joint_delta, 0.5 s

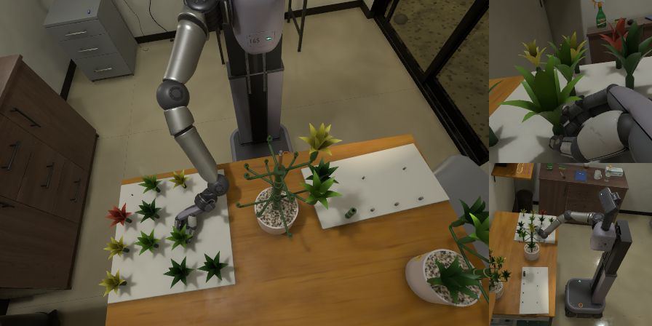R joints 72 31 57 58 23 70 20, 640 -339 29, 84 -21 -50, -25 -97 0, 10, tips 13 28 105, 20 50 105, 6 49 106, -8 34 55. Torso joints 842. Base. Camera 826 -106 807, -48 -1 -88, 13 99 -9

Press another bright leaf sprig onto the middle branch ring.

R500499500499500500499490t501511496i499496498m499492497r500500497 B500500500
